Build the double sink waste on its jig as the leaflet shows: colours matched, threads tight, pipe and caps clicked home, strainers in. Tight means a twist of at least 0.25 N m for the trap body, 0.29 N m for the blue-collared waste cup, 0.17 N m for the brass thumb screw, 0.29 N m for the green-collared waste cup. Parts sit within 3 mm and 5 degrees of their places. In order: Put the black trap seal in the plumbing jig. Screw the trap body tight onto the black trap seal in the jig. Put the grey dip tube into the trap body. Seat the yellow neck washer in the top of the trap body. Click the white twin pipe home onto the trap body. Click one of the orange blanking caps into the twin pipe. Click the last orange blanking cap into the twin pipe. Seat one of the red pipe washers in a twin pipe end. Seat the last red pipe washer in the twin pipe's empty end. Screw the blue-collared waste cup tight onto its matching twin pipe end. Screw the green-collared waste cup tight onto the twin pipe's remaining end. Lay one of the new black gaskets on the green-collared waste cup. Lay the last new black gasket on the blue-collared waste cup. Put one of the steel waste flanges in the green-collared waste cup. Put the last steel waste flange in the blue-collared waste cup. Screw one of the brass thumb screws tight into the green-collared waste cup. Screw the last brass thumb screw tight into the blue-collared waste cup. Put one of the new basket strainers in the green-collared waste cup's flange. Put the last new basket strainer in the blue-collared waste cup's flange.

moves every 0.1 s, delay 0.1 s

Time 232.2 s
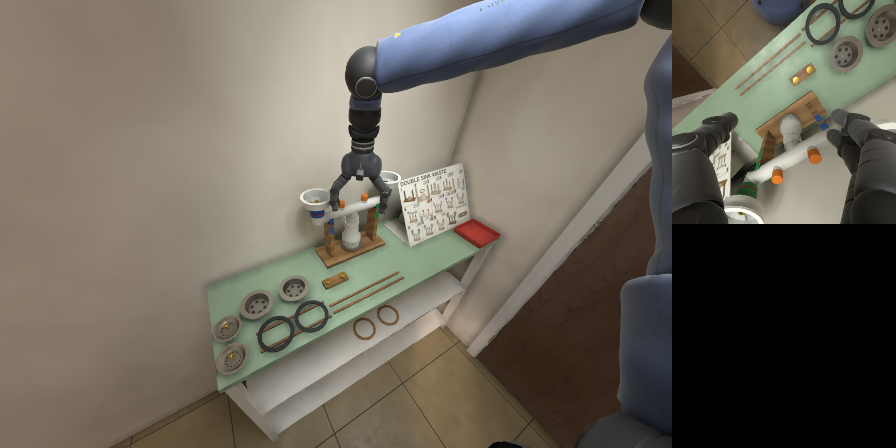C538 R514599390501600501400501506122t500427677i515572678m485572678e607478345 E492538

R460522448499462501500e478501510
R459525450499462500500e471499512
R459526452499462500500e466504516
R458530454499463501500e463508518
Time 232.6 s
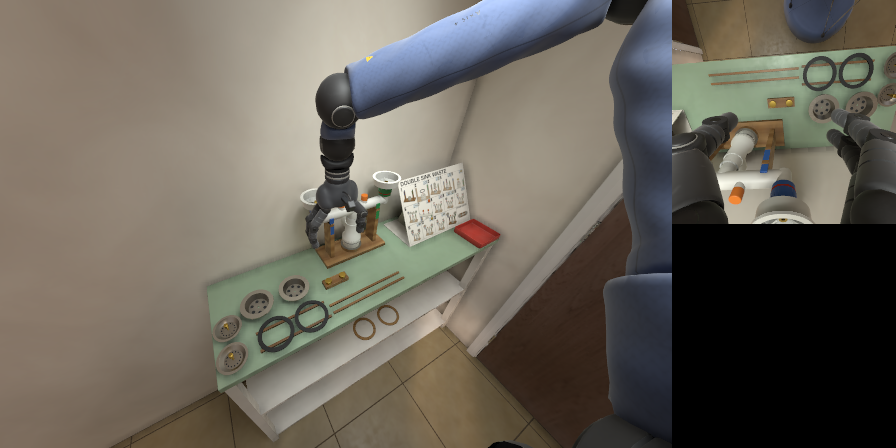C538 R497609369501600501413501451122t500427677i515572678m485572678e594477351 E492538

R458532457499464501500
R458535459499465501500
R458538462499466501500e449518520
R459542465500468501500
